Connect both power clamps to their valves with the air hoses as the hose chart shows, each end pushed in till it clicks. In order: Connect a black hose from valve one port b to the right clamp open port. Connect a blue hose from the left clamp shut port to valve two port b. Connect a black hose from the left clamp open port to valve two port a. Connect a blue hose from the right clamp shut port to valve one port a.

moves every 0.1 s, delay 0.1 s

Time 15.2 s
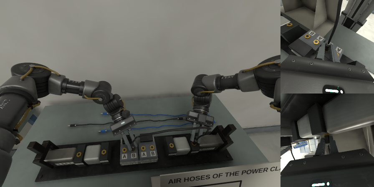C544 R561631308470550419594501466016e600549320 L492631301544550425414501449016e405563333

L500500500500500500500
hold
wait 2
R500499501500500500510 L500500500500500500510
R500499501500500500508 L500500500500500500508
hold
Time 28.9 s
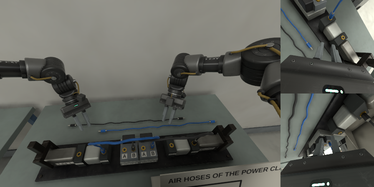C544 R535625333480583448574478436024e585539324 L432625324530584454437480425024e373537314

R529509526517514478500 L464510523513486525500
R529511524517514479500 L465512521513486525500
R529513523517515478500 L466513520513486525500
R528514522516515478500 L468514518512486525500e511493508
R525515519516514478500 L470516517513486525500e516494512
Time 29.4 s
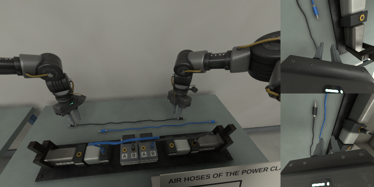C544 R549631345505597476545477414024e586536323 L414631335499597477468478408024e374535314

R524516517516514478500 L471517515513486525500e521498516
R521517515517514478500 L474517513513486525500
R519517513517514478500e465504506 L478516511513486524500
R514515510515512481500e462503505 L484515509511488522500
R510513507512511484500 L488514507510490518500
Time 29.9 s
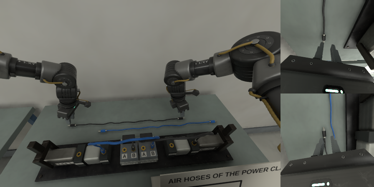C544 R559639352535594497518490402024e576538325 L402638341466594492496490401024e383536321

R507513504509508488500 L492514504507492514500
R505512502506505491500 L494513502505495509500
R503508501504503495500 L497509501503497505500
hold
hold
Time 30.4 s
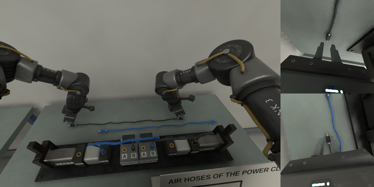C544 R562644354550587503506500400024e565543326 L399644343450587497507500400024e394542328

hold
R500500500
R500503501499500500497 L500503500
R501511501499499500500 L500510499
R501517500 L500517499
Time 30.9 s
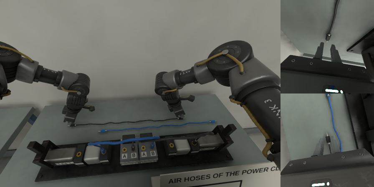C544 R562645354550587503506499400024e564544327 L399644343450587497507500400024e394542329

R501519500 L501519500
R500517501 L501518500
R500514500 L500514500
R500509499 L500510499
R500504499
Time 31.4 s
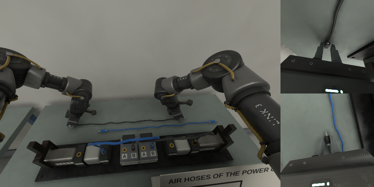C544 R563653354550587503507499400021e563550327 L399653342450587497507500400024e396549330

hold
hold
R500500500500500500479 L500500500500500500476
hold
L500500500
hold
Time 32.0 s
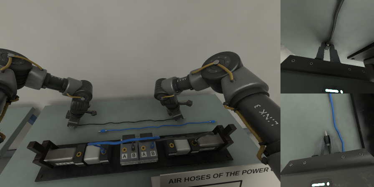C544 R562654354550587503507499400016e563551327 L399654342450587497507500400016e396550330

hold
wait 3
R500486500500498501500 L500485500499502499500
R500470500498496502500 L501469500498504497500e491473493
R499452499494491507500 L502453500495509492500e479460484
R497444498489486512500 L502445499492514487500e466456473
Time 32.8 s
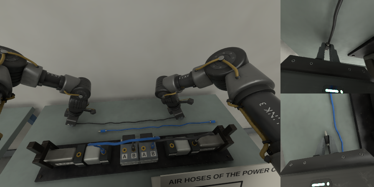C544 R563648354549587504510499401016e565546326 L399648342452588497504499400016e394545328

R493443498486483517500 L504443500490517482500e460458465
R489448498484483519500 L504448500489517479500e463467464
R486452499485482520500 L504453500489517479500
R484456499486481519500 L504457500490518479500
R482460495487480519500e513475488 L504461497491519479500
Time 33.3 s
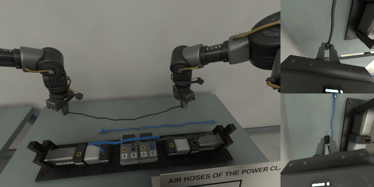C544 R558619354520598492543483411016e582522320 L401619343482598490471485406016e374525310

R480464489488479519500e512478488 L504463491493520479500
R477468481490479520500e515483489 L504468483494521480500
R475472474491479520500 L504472476495521479500e480493472
R474478467491479520500 L505478468494520479500e480495471
R472484461490479520500 L507484462494519478500e479502471
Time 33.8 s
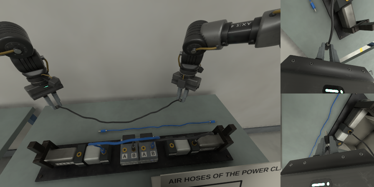C544 R548604347496597478574488434016e588514315 L403604336510598481438491422016e365521299

R469491456489480520500 L510491458493519478500
R464496453487481520500 L515496456492518478500
R456500453485482519500 L524499457489517479500
R450501454483485516500 L534501459486515481500
R447503456480490511500 L540503463482510486500
